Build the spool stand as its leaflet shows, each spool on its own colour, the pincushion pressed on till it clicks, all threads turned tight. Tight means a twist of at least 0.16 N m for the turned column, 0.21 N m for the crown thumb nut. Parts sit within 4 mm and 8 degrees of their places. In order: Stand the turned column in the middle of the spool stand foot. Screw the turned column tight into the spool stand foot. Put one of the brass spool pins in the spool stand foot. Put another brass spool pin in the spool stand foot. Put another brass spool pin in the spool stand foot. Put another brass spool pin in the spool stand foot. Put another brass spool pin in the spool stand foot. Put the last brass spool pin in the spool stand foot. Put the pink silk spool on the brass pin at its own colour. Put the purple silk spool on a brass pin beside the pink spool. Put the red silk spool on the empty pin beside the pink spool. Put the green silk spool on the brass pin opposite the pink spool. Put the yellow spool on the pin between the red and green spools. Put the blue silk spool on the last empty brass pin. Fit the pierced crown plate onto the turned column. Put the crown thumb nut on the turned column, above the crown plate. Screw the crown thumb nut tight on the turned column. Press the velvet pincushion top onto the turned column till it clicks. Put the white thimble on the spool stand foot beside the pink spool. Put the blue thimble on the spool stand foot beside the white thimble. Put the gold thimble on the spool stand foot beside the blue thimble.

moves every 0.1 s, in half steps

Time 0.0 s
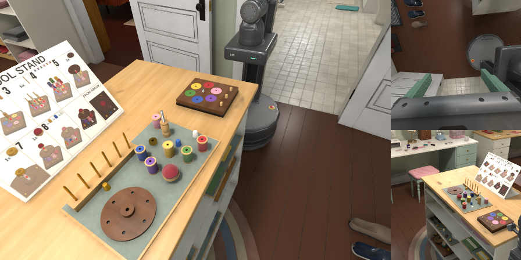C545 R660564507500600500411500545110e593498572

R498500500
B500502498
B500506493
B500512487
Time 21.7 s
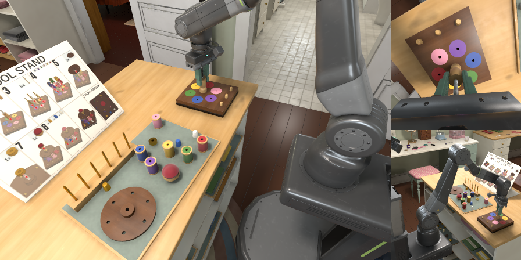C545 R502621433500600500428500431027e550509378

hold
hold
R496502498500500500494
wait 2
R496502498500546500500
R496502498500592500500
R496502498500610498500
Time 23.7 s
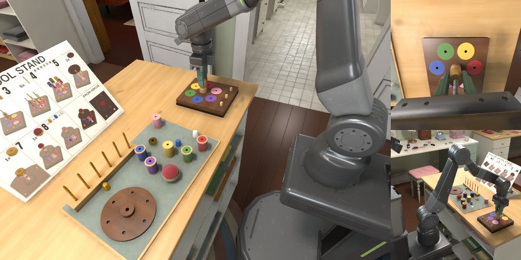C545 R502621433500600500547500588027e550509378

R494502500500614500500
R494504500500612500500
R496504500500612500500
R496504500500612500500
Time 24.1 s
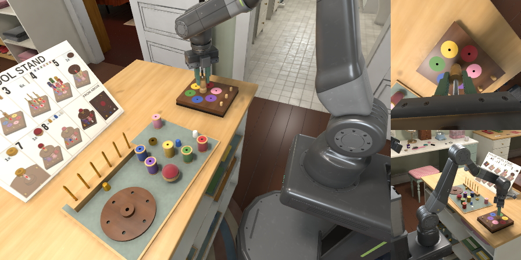C545 R502621433500600500597500524027e550509378

R496504500500612500500
R496504500500612500500
R496504500500612500500
R496504500500610500500
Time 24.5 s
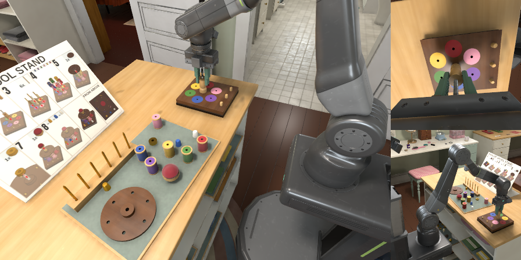C545 R502621433500600500582500443027e550509378

R496504500500610500500
R496504500500610500500
R496504500500610500500
R496504500500612500500
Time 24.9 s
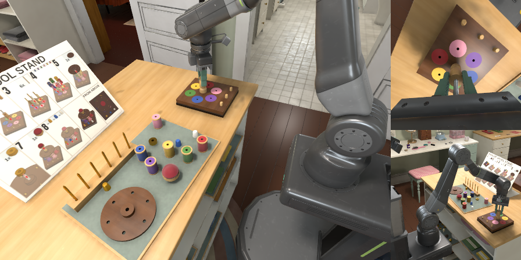C545 R502621433500600500514500401027e550509378

R496504498500604500500
R496504498500564500500
R496504498500522500500
R496502498500504500500
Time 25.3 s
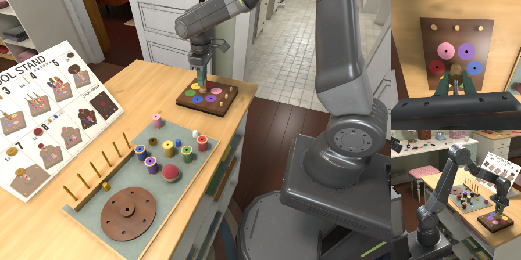C545 R502621433500600500465500406027e550509378

hold
hold
R496502498500498500510
R496502498500498500509
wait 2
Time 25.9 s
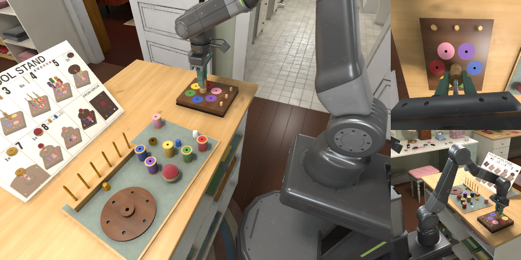C545 R502621433500600500465500407027e550509378

hold
R498504500
R498504500500492500500
R498504500500454500500
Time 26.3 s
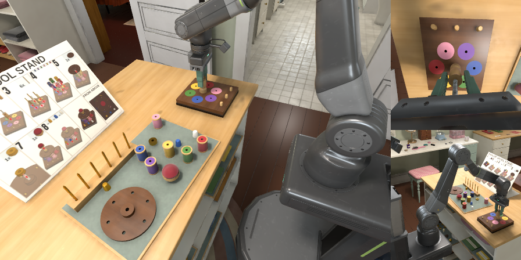C545 R502621433500600500467500406036e550509378

R498502500500412500500
R498502500500394498500
R496502500500390498500
R496504500500390500500
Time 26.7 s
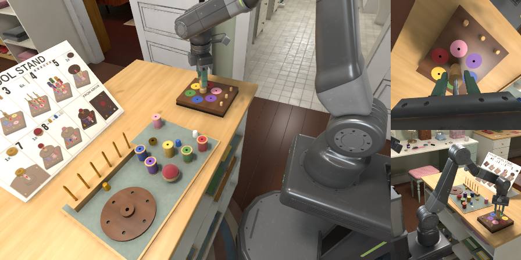C545 R502621433500600500538500408036e550509378

R498504500500390500500
R498502498500388500500
R496502498500388500500
R496502500500390500500
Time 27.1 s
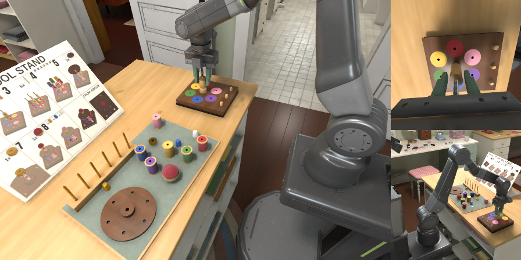C545 R502621433500600500594501467036e550509378

R498504500500390498500
R498504500500390498500
R496504500500390500500
R496502500500390500500
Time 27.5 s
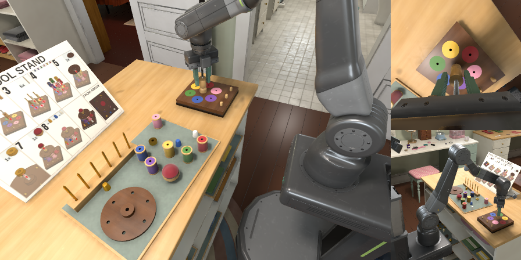C545 R502621433500600500588500547036e550509378

R498502498500388498500
R498502498500388498500
R496504500500390500500
R496504500500390500500
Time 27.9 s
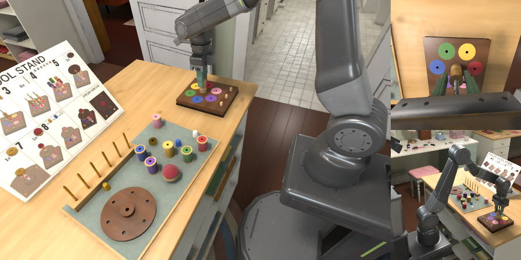C545 R502621433500600500524500597036e550509378

R498502500500390500500
R498502500500390500500
R498502500500390500500
R496504500500388500500
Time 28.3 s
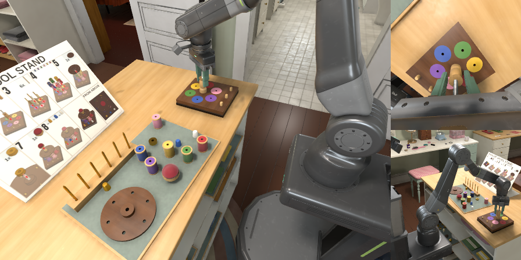C545 R502621433500600500445500583036e550509378

R496504498500388500500
R496502498500390500500
R498502500500390500500
R498502500500390500500
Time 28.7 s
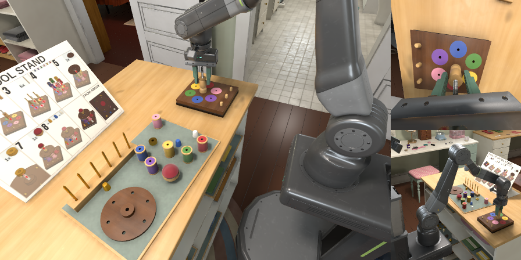C545 R502621433500600499401500515036e550509378

R496504500500390500500
R496502500502390500500
R496502500502396500486
R498502498500434500500
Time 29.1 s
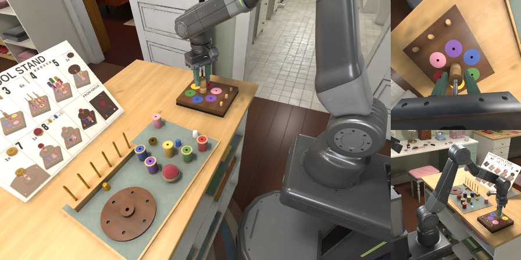C545 R502621433500600500421500438036e550509378

hold
R498504500
hold
hold
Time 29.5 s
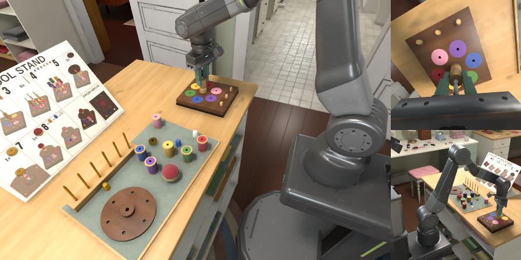C545 R502621433500600500428500431027e550509378

hold
R496504500500500500494
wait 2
R496504500500546500500
R496504500500592500500
R496504500500610500500
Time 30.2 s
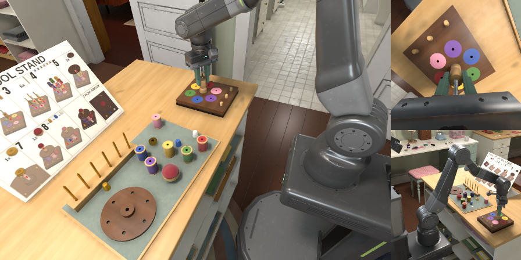C545 R502621433500600500409500458027e550509378

R496504500500610500500
R496504498500610500500
R496504498500610500500
R496504500500612500500
